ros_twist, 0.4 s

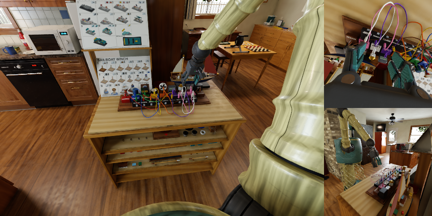R 688 -556 224, 36 -13 -92, 34 94 0, 70. Base. Head -29 39. Camera 125 -42 620, 67 -38 -64, -49 -87 0

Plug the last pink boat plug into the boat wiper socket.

twist: {linear: {x: -0.011, y: 0.046, z: 0.033}, angular: {x: -0.01, y: -0.06, z: -0.46}}
gripper: {position: 0.070}
cmd_vel: {linear: {x: 0.000, y: 0.000}, angular: {z: 0.000}}
head: {pan: 0.00, tilt: 0.00}
